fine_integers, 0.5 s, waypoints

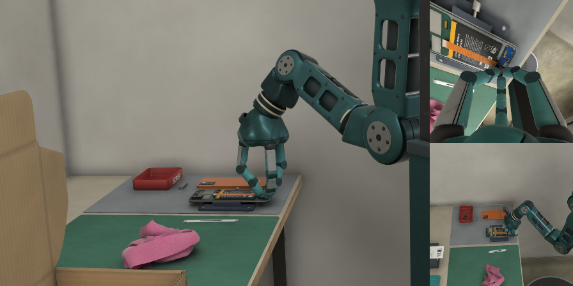R 390 99 34, 0 0 -100, -66 -75 0, 8, tips 0 -13 152, 11 6 152, -10 6 152. Base. Camera -823 703 395, 91 -38 -19, -39 -92 -6
39038,9897,3368,-29410,11004,-38,814,0,-1279,15216,1058,611,15225,-1048,605,15223,0,0,0

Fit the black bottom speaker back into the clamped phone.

39023,9894,3450,-29426,11024,1,1457,0,-1480,15213,1361,791,15284,-1354,787,15262,16,0,0
